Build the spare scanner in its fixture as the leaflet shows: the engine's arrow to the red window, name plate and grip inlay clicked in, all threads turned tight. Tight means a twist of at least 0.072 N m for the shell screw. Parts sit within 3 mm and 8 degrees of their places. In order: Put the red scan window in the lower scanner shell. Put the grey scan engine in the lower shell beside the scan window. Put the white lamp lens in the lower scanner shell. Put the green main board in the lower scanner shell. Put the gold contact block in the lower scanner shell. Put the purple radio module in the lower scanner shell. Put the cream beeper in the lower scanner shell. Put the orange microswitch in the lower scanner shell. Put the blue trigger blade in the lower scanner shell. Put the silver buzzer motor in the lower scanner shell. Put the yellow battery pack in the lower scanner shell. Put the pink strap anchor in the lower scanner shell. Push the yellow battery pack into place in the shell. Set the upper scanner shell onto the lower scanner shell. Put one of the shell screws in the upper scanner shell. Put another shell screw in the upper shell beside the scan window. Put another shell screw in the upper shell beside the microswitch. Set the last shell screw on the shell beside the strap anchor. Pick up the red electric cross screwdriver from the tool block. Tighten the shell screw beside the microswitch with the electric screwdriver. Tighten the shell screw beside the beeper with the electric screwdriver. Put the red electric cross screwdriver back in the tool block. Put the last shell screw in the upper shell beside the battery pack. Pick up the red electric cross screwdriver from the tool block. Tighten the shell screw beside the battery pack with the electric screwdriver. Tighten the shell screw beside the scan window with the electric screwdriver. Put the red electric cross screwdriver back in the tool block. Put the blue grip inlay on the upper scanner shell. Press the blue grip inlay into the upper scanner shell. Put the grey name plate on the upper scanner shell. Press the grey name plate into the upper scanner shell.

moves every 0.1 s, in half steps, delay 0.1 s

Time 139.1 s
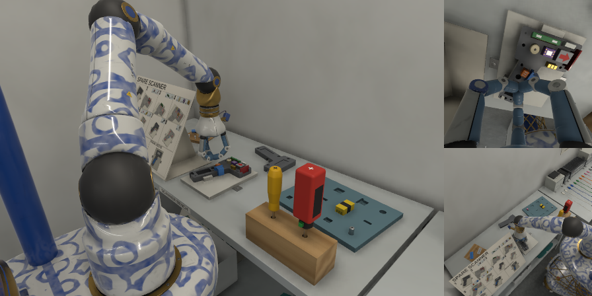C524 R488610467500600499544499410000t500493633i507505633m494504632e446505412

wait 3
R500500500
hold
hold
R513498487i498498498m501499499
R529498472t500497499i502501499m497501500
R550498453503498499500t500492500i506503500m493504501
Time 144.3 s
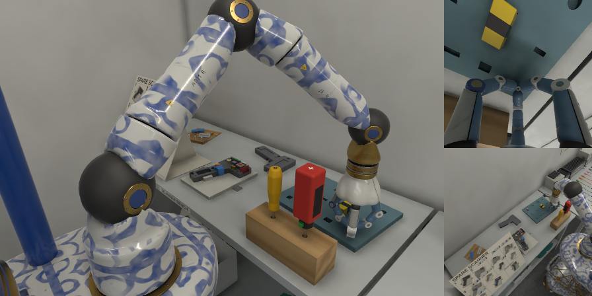C524 R569618387500600500557500418007t500489633i510506633m489506633e505506393

Rt500502498i496498497m503498497
R500498500t500503497i495497495m505497495
R500482500i496498497
R496464503i496498497
R480446519i495498497
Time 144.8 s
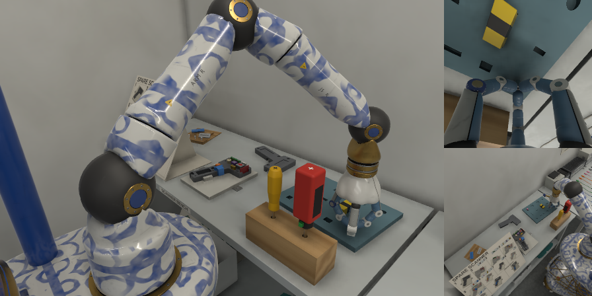C524 R569617387500600500557500418005t500490632i509505632m490506632e504505393

R462438537500502500500t500503498
R444456555499504502500
R429480567499504502500
R424494572499504502500
R424496572499504502500
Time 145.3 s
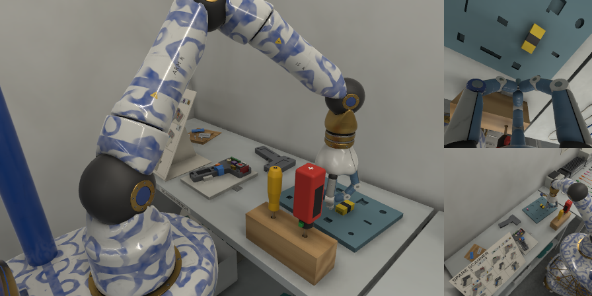C524 R557605399501600500555500416005t500490632i509505632m490506632e490497394

R426496573499504502500
R426496573
R425496570500504500500
R424496572
R424498572501504503500e449502517
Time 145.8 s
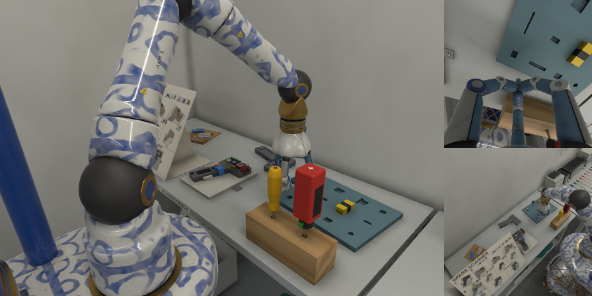C524 R535604421501600500551499414005t500490632i509505632m490506632e472493398

R424498572501504503500
R424496572500504500500
R424496572500504500500
R426496573
R427496571501504503500
